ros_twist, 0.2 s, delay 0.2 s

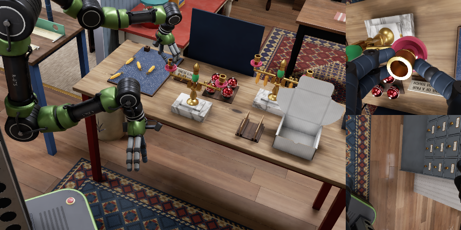R 344 -413 287, -17 -61 -77, -51 -62 60, 126, tips 0 -75 146, 12 74 147, -12 74 147. L 711 146 246, 15 -30 -94, -42 85 -33, 22, tips 0 21 144, 12 -19 146, -12 -18 146. Base. Camera 53 -1187 1221, 35 67 -66, 91 -42 5

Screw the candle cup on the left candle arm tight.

right_twist: {linear: {x: 0.000, y: 0.000, z: 0.000}, angular: {x: 0.00, y: 0.00, z: 0.00}}
right_gripper: {position: 0.126}
right_thumb: {thumb_x: 0.000, thumb_y: 0.000, thumb_z: 0.000}
right_index: {index_x: 0.000, index_y: 0.000, index_z: 0.000}
right_middle: {middle_x: 0.000, middle_y: 0.000, middle_z: 0.000}
left_twist: {linear: {x: 0.009, y: -0.005, z: 0.001}, angular: {x: 0.06, y: -0.04, z: -2.22}}
left_gripper: {position: 0.008}
left_thumb: {thumb_x: 0.000, thumb_y: 0.000, thumb_z: 0.000}
left_index: {index_x: 0.000, index_y: 0.000, index_z: 0.000}
left_middle: {middle_x: 0.000, middle_y: 0.000, middle_z: 0.000}
cmd_vel: {linear: {x: 0.000, y: 0.000}, angular: {z: 0.00}}
